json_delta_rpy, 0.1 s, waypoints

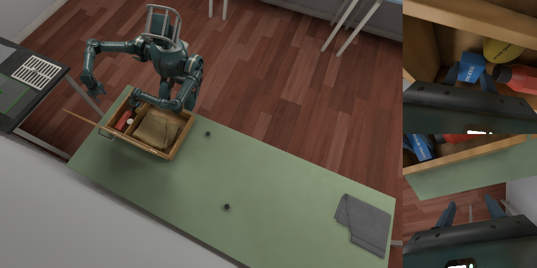R 484 -316 976, 0 1 -100, 100 -1 0, 66. L 370 -161 839, -1 -41 -91, 100 -1 -1, 44. Base. Camera 935 708 2235, -36 -19 -91, -43 90 -1

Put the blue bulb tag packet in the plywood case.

{"right": {"position": {"x": 0.4, "y": 0.0, "z": -0.2}, "rotation": {"roll": -0.4, "pitch": 0.0, "yaw": 0.1}}, "left": {"position": {"x": 0.0, "y": 0.0, "z": -8.0}, "rotation": {"roll": 0.1, "pitch": -0.5, "yaw": 0.7}, "grip": 0.38}, "base": {"forward": 0.0, "left": 1.0, "turn_left": 0.0}}
